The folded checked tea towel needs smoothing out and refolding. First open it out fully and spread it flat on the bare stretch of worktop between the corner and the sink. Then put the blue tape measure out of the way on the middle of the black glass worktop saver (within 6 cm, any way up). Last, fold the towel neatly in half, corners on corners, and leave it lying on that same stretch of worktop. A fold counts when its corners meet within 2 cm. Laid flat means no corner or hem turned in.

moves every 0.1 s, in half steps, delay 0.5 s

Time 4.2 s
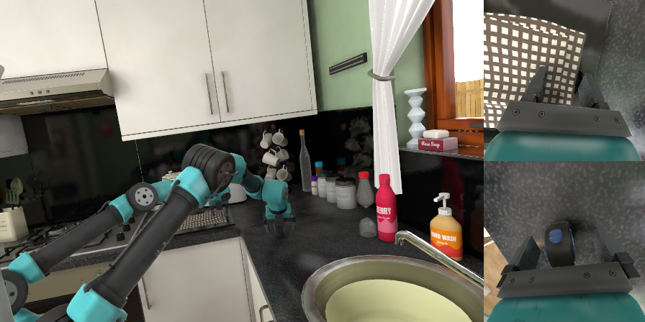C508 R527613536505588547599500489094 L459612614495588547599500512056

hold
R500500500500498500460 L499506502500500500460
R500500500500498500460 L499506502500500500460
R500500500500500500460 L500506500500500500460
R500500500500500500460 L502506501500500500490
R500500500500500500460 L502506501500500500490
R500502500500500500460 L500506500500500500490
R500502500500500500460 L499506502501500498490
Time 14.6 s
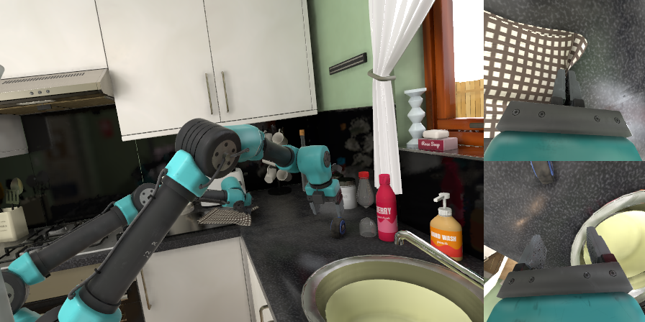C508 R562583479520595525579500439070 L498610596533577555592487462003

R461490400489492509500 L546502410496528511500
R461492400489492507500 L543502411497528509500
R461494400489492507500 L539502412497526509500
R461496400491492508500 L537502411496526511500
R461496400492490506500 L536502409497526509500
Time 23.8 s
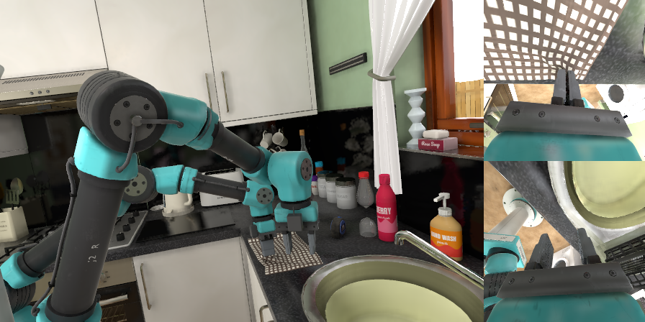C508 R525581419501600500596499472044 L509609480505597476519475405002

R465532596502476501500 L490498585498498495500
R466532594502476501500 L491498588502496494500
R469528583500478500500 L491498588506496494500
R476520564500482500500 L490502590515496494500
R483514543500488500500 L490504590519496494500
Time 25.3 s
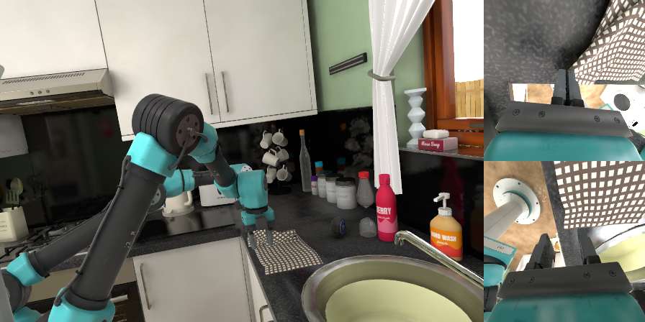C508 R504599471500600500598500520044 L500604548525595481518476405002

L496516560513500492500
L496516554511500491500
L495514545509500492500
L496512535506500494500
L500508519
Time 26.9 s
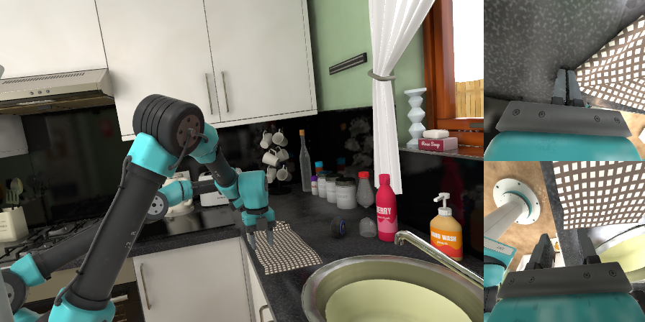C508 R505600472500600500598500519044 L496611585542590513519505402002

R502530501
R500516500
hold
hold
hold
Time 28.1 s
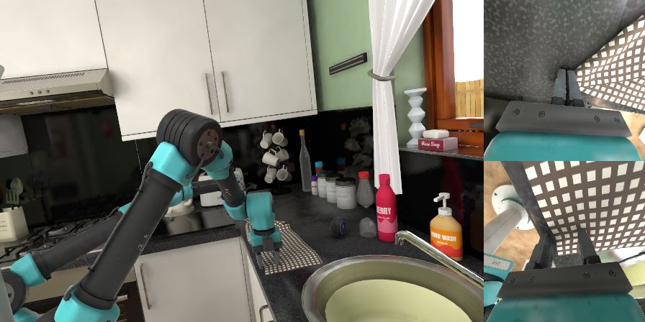C508 R508618475500600500599500514044 L496611585542590513519505402002

hold
hold
hold
R500504500
hold
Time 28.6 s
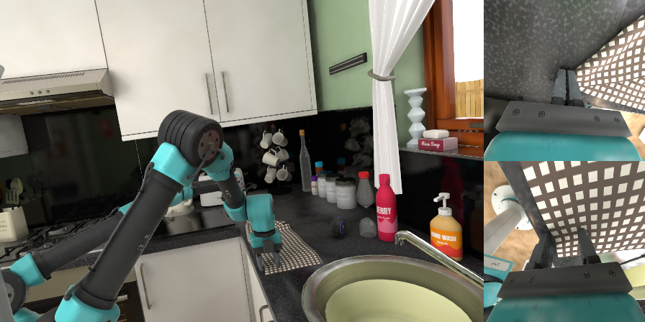C508 R508619475500600500599500514044 L496611585542590513519505402002

hold
R500506500
hold
hold
hold
R500504500500500500460
R500504500500500500460
R500504500499500502460
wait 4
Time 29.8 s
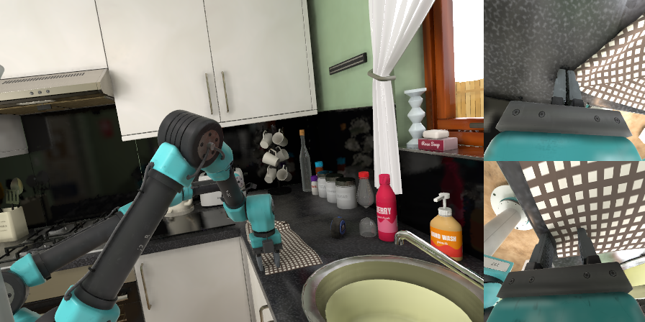C508 R508619475501600500599499514040 L496611585542590513519505402002

hold
hold
hold
R505486498501500498500 L504484499503500499500
R514464496501500496500 L509468499506500496500
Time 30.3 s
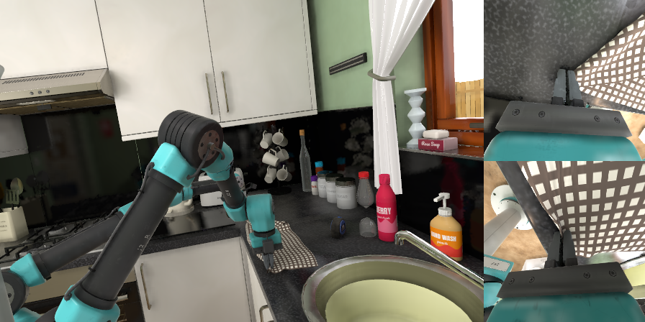C508 R508619475500600500599500514003 L496611585542590513519505402002

R522438497502500494500 L511446498511500493500
R528422497500500494500 L515436499513500492500
R537412496501500492500 L520426498514500490500
R543414498501500490500 L526428498517502487500
R549418500502500488500 L532430498520502484500
R552424501502502488500 L537432502524502481500
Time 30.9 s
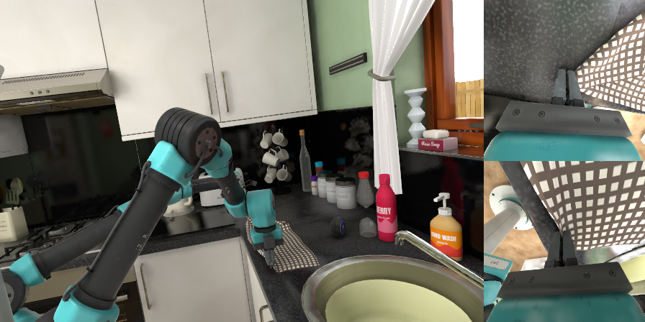C508 R510614474502600501599498514003 L497607585544589515519508402002

R557434501501500485500 L542440502527504477500
R559442501501500485500 L542444502527506476500
R560450504503500486500 L543454504527506476500
R560456504503500486500 L543456504527504476500
R556464502500500487500 L544460502527504476500
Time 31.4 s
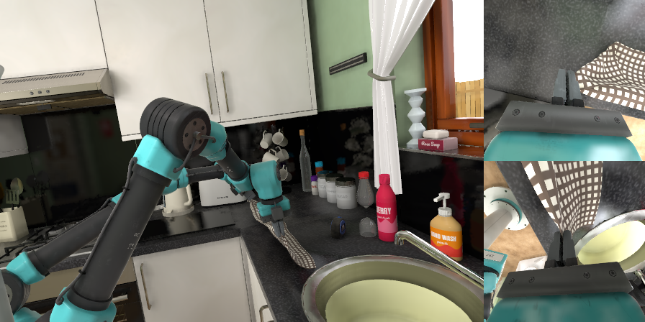C508 R522591474511599502598489513003 L504587585554579529520521404002

R556466502500500487500 L543460504527504476500
R554468504502500488500 L540466505526504479500
R550468502502500488500 L537466504524504479500
R540474501501500490500 L530472506520504484500
R527482501501500492500 L520482503515504488500
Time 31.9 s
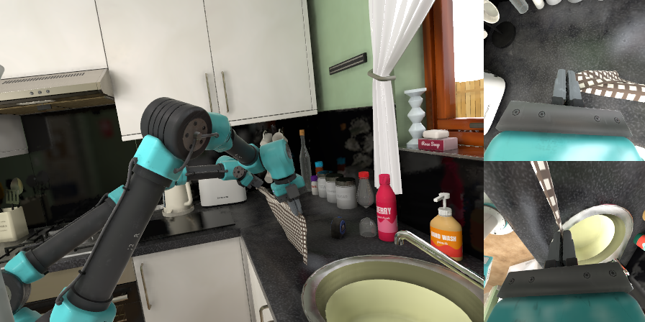C508 R538577475523597504596476513003 L515573586570556544523541412002

R515492499 L513492500
R504498499
hold
hold
L499502504
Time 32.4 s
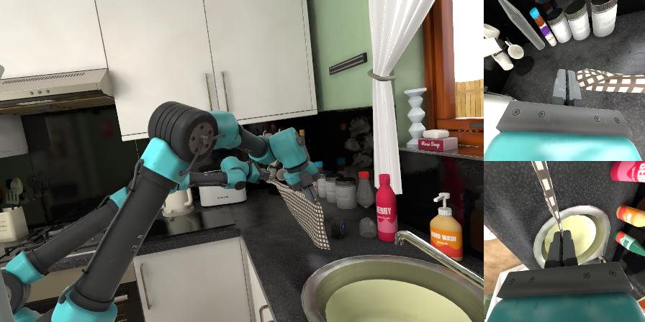C508 R550569476533594505594467513003 L525564586580533551527555421002

hold
hold
hold
hold
hold
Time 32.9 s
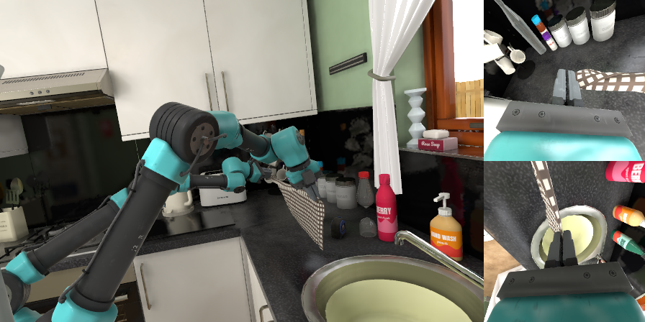C508 R552568476534594505593466513003 L526564586581530551528556422002

hold
hold
hold
hold
hold
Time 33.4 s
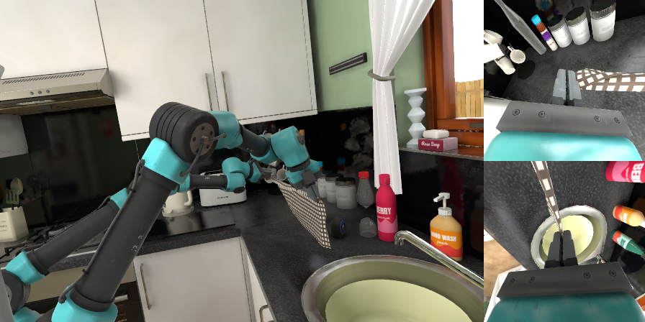C508 R551568476534594505593466513003 L526564586581530551528556422002

hold
hold
hold
hold
hold
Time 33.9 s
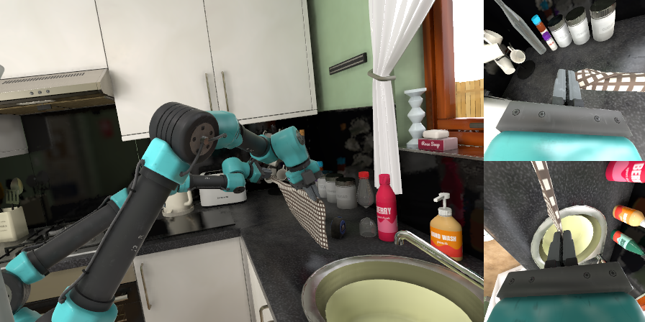C508 R551568476534594505593466513003 L526564586581530551528556422002

hold
R500494500 L491496497496500501500
R500488500 L481490493491500501500
R500484500 L478484490489502502500
R500484500 L475484485484502503500
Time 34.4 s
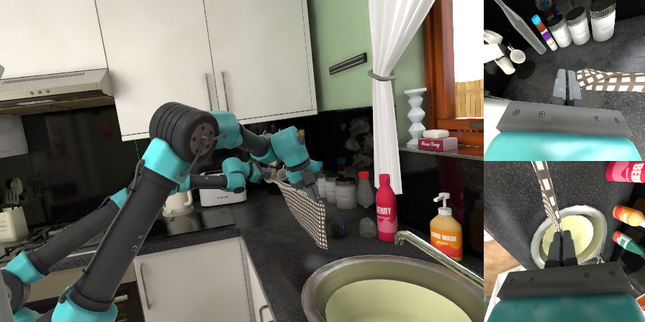C508 R551568476534594505593466513003 L526564586581530551528556422002

R500480500 L473480480480504504500
R500476500 L471480475479506505500
R500474500 L465476467475508506500
R500466500 L457466464470506507500
R500470500 L460474467471504505500
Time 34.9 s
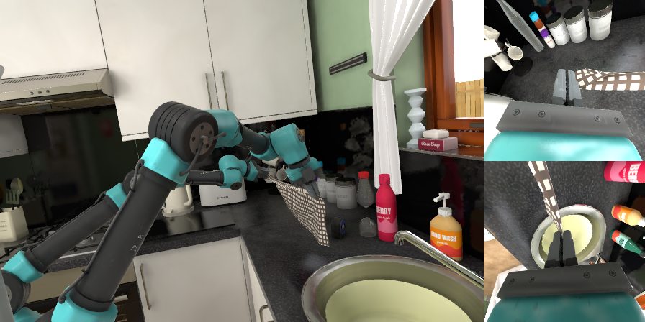C508 R552566476534594505593466513003 L522562584581534548527551418002

R500476500 L469478474478504503500
R500488500 L483490488477498500500
R500494500 L493496496468486493500
L498498499454472486500
L500500500439462481500
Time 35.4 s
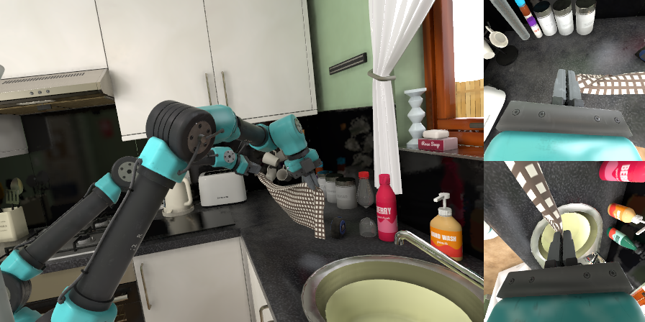C508 R552558476534594505593466513003 L513555576582546535522531408002

L500500500428456475500
L500502500426454475500
L500500500424452474500
L500500500424452474500
L500500500424454474500
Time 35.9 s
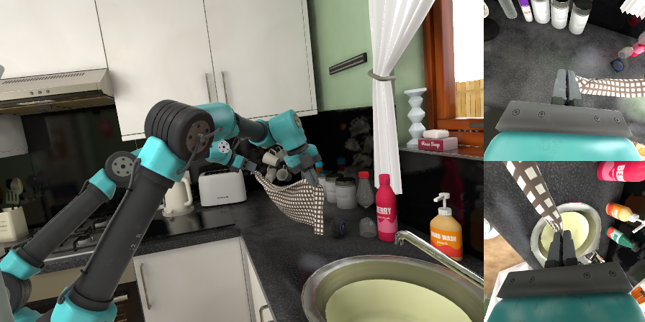C508 R551556476534594505593466513003 L509553574582550529535497406002

L500500500426454475500
L500500500426454476500
L500498500424454474500
L500500500424454474500
L500500500424454474500
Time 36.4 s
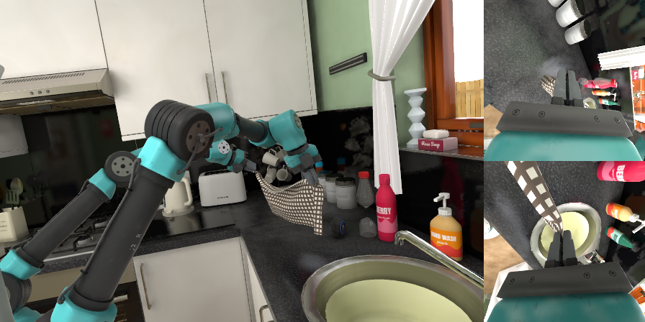C508 R552556476534594505593466513003 L509553574582550530558432454002

L500500500424452474500
L500500500424452476500
L500500500424454476500
L500502500426454475500
L500500500436460478500
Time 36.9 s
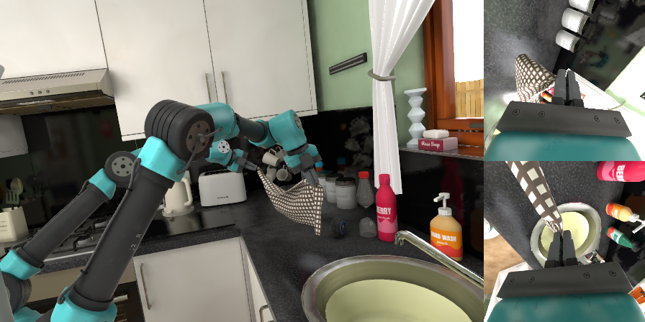C508 R552556476534594505593466513003 L509553574582550529540415534002

L500498500449468482500
R500506500 L508506507471480486500
R500516500 L520516515493490489500
R500526500 L533526526504494489500
R500532500 L540528533509496486500
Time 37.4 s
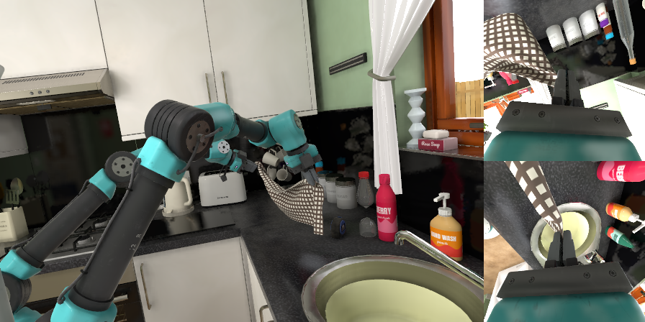C508 R552556476534594505593466513003 L509553574582550529494457590002

R502534501 L540530537511496487500
R500534500 L542530538511494487500
R500532500 L540528533509494486500
R500524500 L531524526508496488500
R500514500 L518512517505498491500
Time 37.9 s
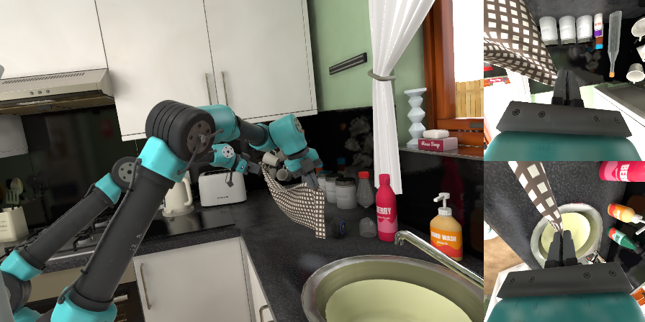C508 R551560476534594505593466513003 L515556578584544533477474594002

R500506500 L508506507501498496500
L501498503
R500500500
hold
hold
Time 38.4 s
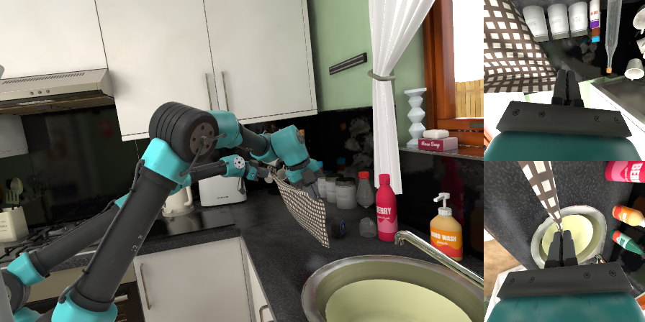C508 R551568476534594505593466513003 L524564586586531539470469590002

hold
hold
hold
hold
hold
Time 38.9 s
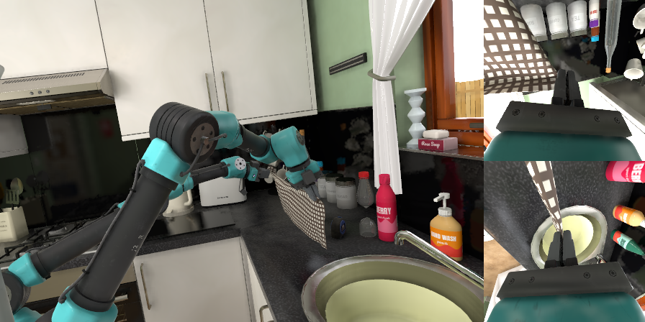C508 R551568476534594505593466513003 L524564587586530540469469590002

hold
hold
hold
hold
hold
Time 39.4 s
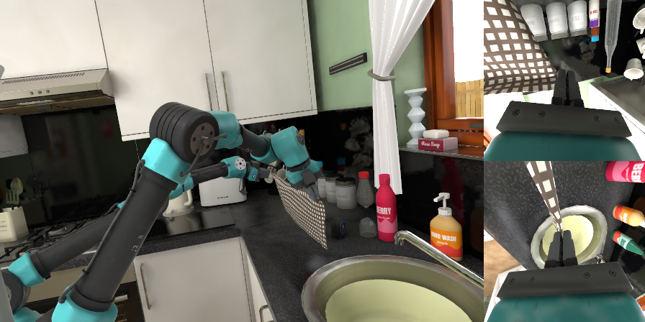C508 R551568476534594505593466513003 L524564587586530540469469590002

hold
hold
hold
hold
hold
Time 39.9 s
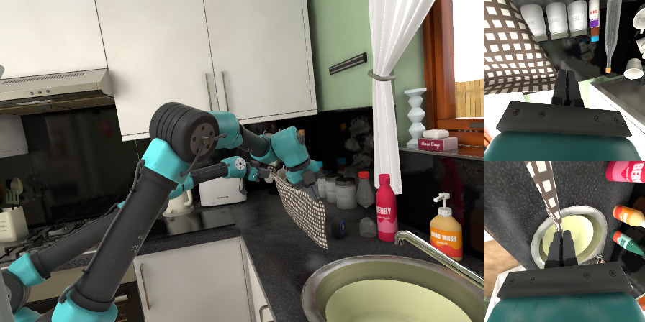C508 R551568476534594505593466513003 L524564587586530540469469590002

hold
hold
hold
hold
R496482501504500499500 L496500499497500501500
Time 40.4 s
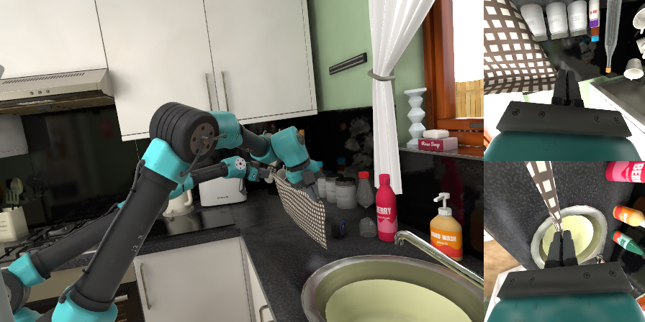C508 R551568476534594505593466513003 L524564587586530540469469590002

R490462503508498501500 L494500500496500501500
R484436505512496502500 L490498499492498499500
R480420508515494505500 L485502499487498502500
R476406509520492505500 L482498498487498502500
R475404511521492505500 L484504499487498502500
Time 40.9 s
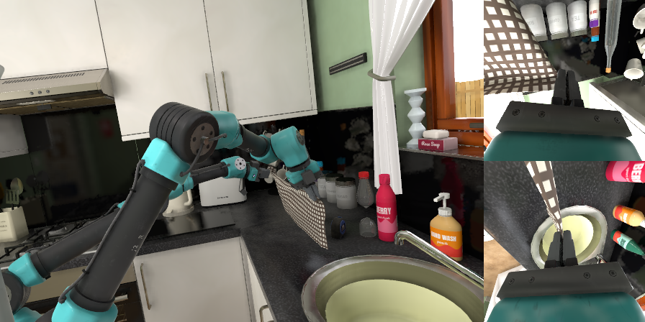C508 R551568476534594505593466513003 L524564587586531540469469590002

R474402514521492505500 L482500496485496501500
R472404520523492506500 L482502498484496503500
R469404523523492506500 L480500497484496503500
R469404528523492506500 L480504497484496503500
R467406533525492507500 L479502499484496503500
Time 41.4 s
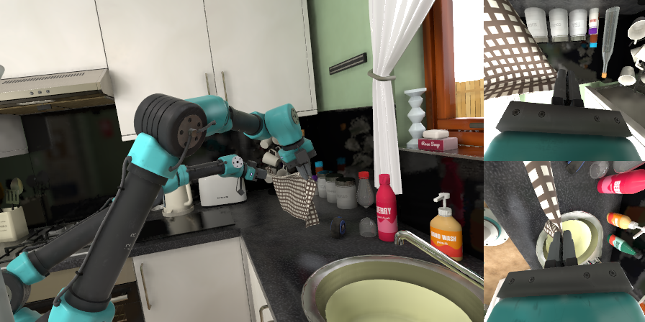C508 R546548478530593520594467512003 L521564586586535538468478592002

R468408538525492507500 L481502500482496502500
R467408540526492505500 L481502500484496503500
R468410544526494505500 L481504500484494503500
R468418544523494506500 L481504500485494501500
R473428541521494505500 L482506502487496502500
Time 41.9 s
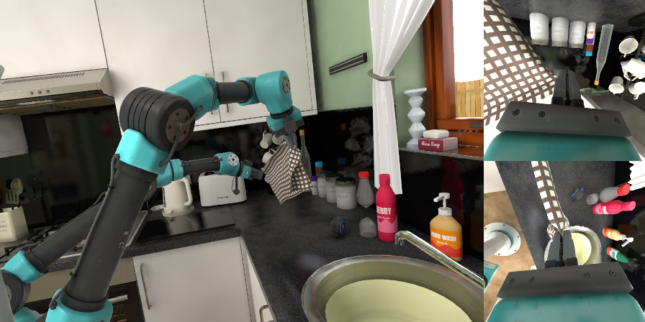C508 R538522484522588542595470513003 L516565585584542535465491593002

R481442530518496504500 L486506504490496503500
R487460519512496502500 L492504504494496504500
R496478507 L497508503497498503500
hold
hold
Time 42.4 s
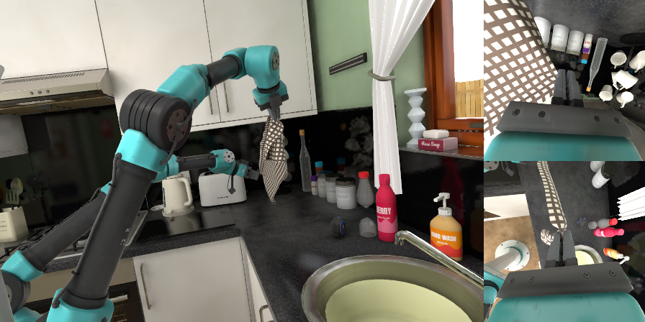C508 R529499496514578561595473513003 L511565584582547532462504592002

R502496494502502501500
hold
hold
hold
hold
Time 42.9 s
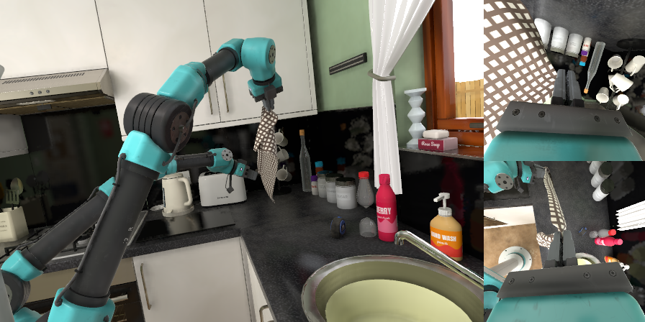C508 R526493500511574566596474514003 L510564584582549530461508592003

hold
hold
hold
hold
hold
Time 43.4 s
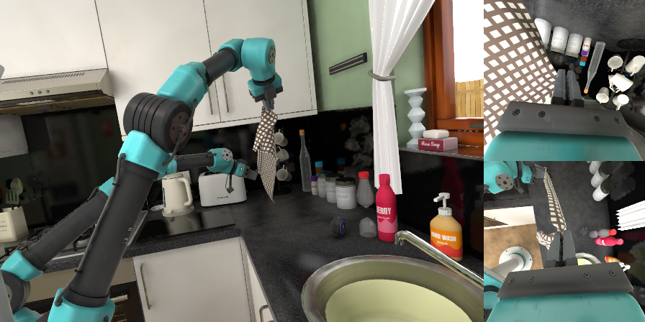C508 R526493500511574566596474513003 L510564584582549530461508592003

hold
hold
hold
hold
hold
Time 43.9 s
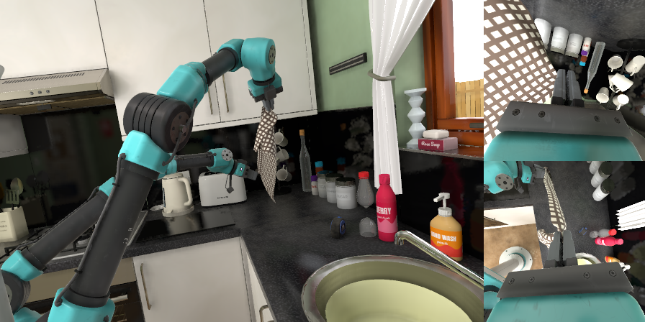C508 R526493500511574566596474513003 L510564584582549530461508592003

hold
hold
hold
hold
hold
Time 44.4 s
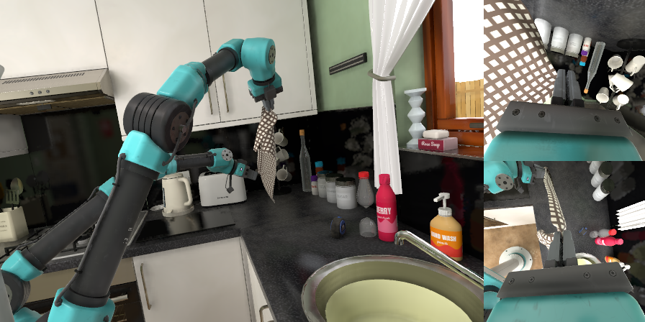C508 R526493500511574566596474513003 L510564584582549530461508592003

hold
hold
hold
hold
hold
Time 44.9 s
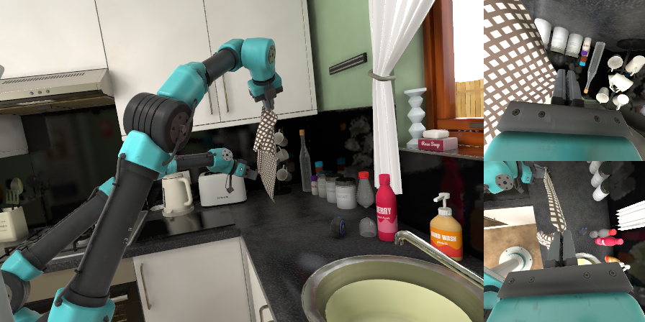C508 R526493500511574566596474513003 L510564584582549530461508592003

hold
hold
hold
hold
hold
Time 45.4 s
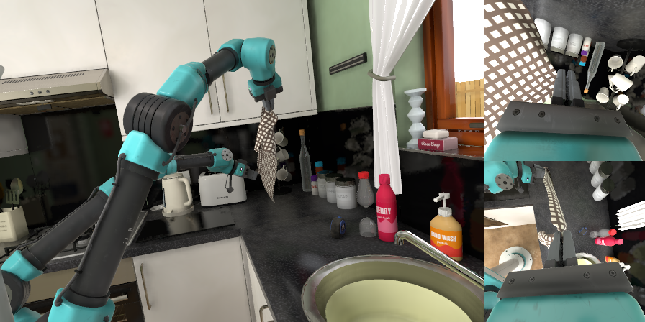C508 R526493500511574566596474513003 L510564584582549530461508592003

hold
R508512484496502499500 L502508505501500503500
R516532472488504498500 L504508506504500501500
R524554460479508495500 L509508505508500503500
R527570452472510495500 L511506506510502501500
R530580449470510494500 L515506505510502501500
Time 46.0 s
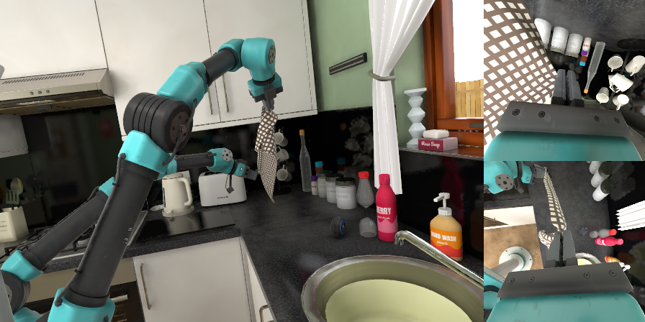C508 R526493500511574566596474513003 L510564584582549530461508592003

R531584453470508494500 L514506507512502502500
R533586459472508495500 L518504504515502501500
R531590464475508493500 L518502504515504499500
R533590467475508493500 L520500505515504499500
R531588472477508494500 L520500505515502499500
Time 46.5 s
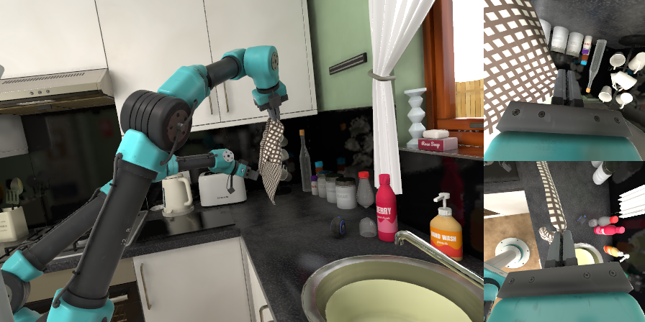C508 R530504494516582554595473513003 L511565584582548531463503593002

R531590477480508495500 L520502503515502499500
R530590481481506493500 L520502503518504498500
R529590484483506494500 L520504503518504498500
R527592488485506495500 L520502503516504497500
R526590492487504495500 L520504503516504495500
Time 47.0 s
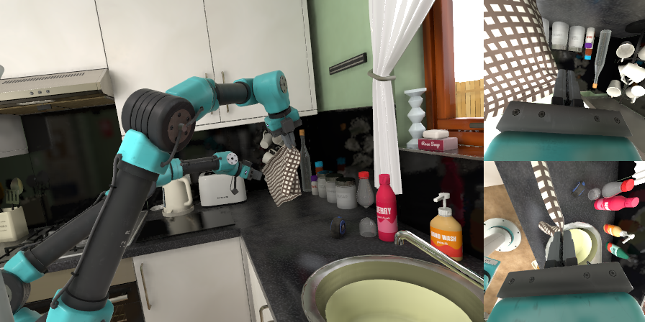C508 R539527483524592531595471513003 L516565586583544535466491594002

R523592495487504495500 L518508502516502495500
R514588496489504494500 L514518503512502496500
R504582495493502496500 L509530503507502498500
R489578496 L501546503
R476574496499502502500 L493556502
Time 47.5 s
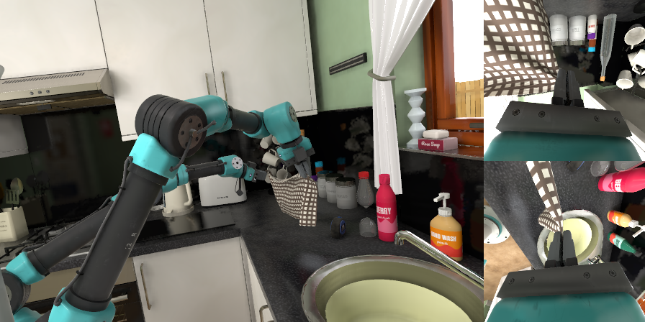C508 R547552478531594514594468512003 L521566586585537538468477592002

R463566498499500504500 L478556503496502505500
R453562496499500508500 L466558499494502511500
R446554496499500510500 L454552497491502514500
R444552498499500510500 L450554498490502516500
R444552498498500512500 L448552499490502516500
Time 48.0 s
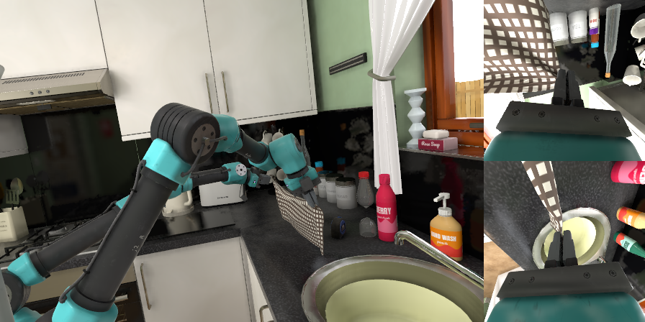C508 R549576477534594505593466513003 L524573587586531540470469590002

R448554497499500515500 L448552497490502516500
R453552496499500515500 L448550497490502516500
R456550498497500514500 L450548498490502516500
R458550498497500516500 L451546496490502516500
R460550499499500516500 L451546496492502516500
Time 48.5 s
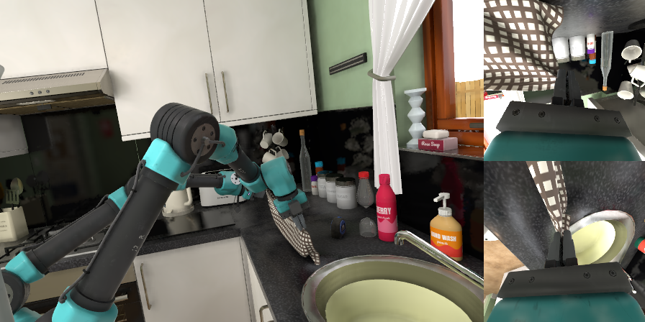C508 R536592476528596504595472513003 L515588587583541537473472592002

R463548498499500516500 L453542496493500514500
R465546498497500516500 L457540496494500513500
R473540499497500514500 L465532496495502509500
R479530499498500512500 L475522498
R490516499499500508500 L488512498
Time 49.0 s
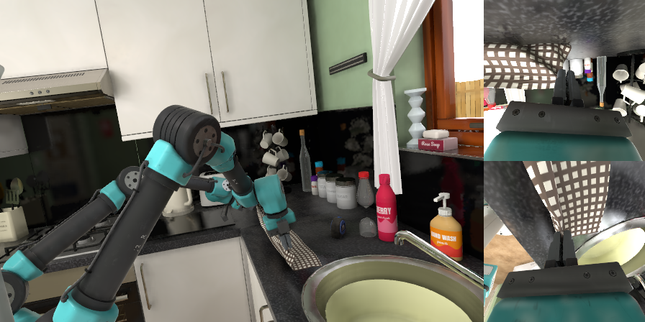C508 R524606475515599502598485513003 L501602586577556531479477595002

hold
hold
hold
hold
hold
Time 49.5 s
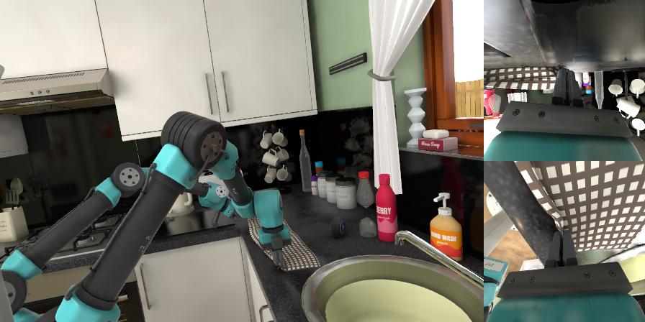C508 R515617474502600500599498513003 L491611585572564527482480596002

hold
R508484501501500498500 L506486502
R518464502499500496500 L512470502501498498500
R530440504501500492500 L519450500503498497500
R540426507501500490500 L523440501504500495500
R546418507502500488500 L529432502504500493500
R548418508503500486500 L532430505505498491500
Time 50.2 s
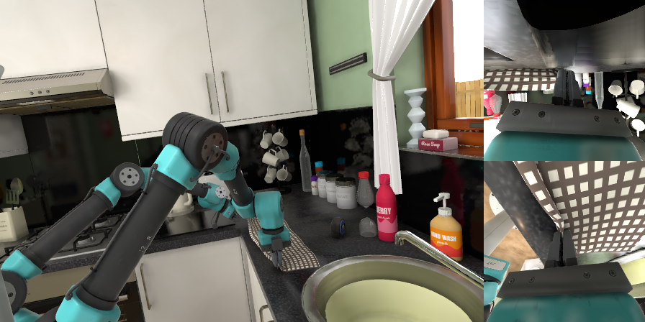C508 R515618474500600500599500513003 L490611585572564527482480596002

R552420509503500486500 L537430504506498489500
R556424511501500485500 L540430505506500487500
R562428511501500484500 L544432507510500484500
R566428512503500480500 L548430508512498483500
R568434513503500480500 L552434507513496481500
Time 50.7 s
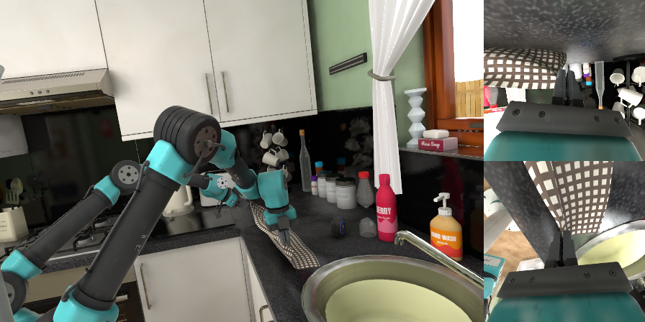C508 R525600476509600502599490513003 L496596585574560530480478595002

R568436513503500480500 L556434509512496479500
R569456513503500480500 L554454510510498482500
R568480513502500482500 L548474508510500484500
R554514510501500484500 L539506505506500487500
R532540505502500488500 L526530505503500492500
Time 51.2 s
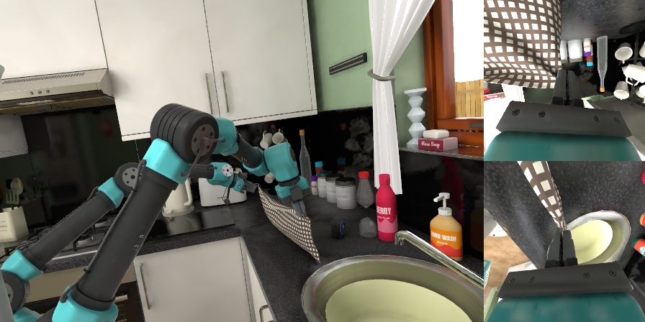C508 R541579479525597504596475513003 L508577587581547535475473593002

R506556500 L512546502
R484560497499500502500 L498552499498498499500
R464558494499500508500 L483552500493498502500
R452554492499500510500 L472552501487498506500
R441548492499500510500 L461550503482498509500
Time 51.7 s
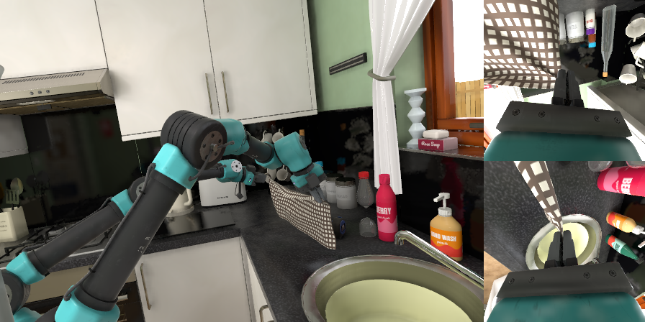C508 R558574483540592506591460512003 L520570589586532539470469590002

R436548495497500514500 L455550501480496510500
R436546495499500515500 L454546499478494509500
R438548496499500516500 L454546499477494511500
R442544497497500516500 L453546501477494511500
R444544498497500516500 L453544501477494511500
